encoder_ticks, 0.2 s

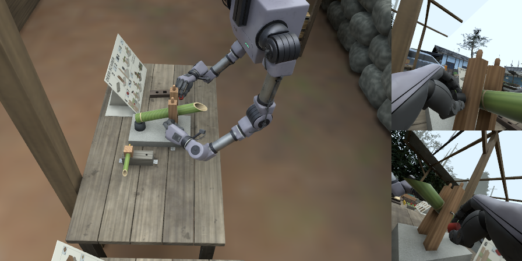R joints -31 9 78 -44 57 45, 286 -174 150, 55 58 -60, 54 30 78, 15, tips 15 32 124, 22 62 125, 5 62 126, -12 43 56, -28 40 51. L joints -3 0 60 -77 67 104, 391 24 179, -7 -90 -42, -81 30 -50, 15, tips 14 -30 124, 22 -61 125, 5 -60 125, -12 -43 55, -28 -40 51. Torso joints 603. Base. Camera 646 1003 1327, -23 -60 -76, -95 31 5
1697,2150,2937,1552,2694,2558,15,15,32,124,22,62,125,5,62,126,-12,43,56,-28,40,51,2013,2047,2733,1168,2814,3234,15,14,-30,124,22,-61,125,5,-60,125,-12,-43,55,-28,-40,51,603,0,0,2048

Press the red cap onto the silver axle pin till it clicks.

1713,2132,2923,1613,2701,2598,0,19,63,110,21,45,118,5,44,117,-12,43,56,-27,40,51,2014,2046,2729,1168,2813,3232,1,20,-72,102,20,-39,115,5,-39,113,-12,-43,55,-28,-41,51,602,0,0,2048
